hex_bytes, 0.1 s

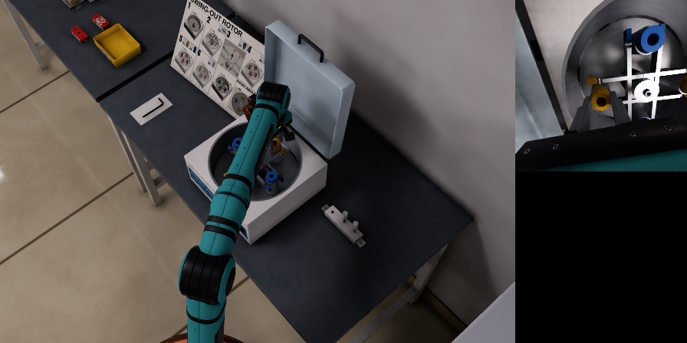R -27 1548 1026, -1 100 -1, -70 -1 -71, 32. Base. Camera 1709, -4 86 51, 100 5 0

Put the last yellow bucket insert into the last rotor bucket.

800800804800800800FD9800800800
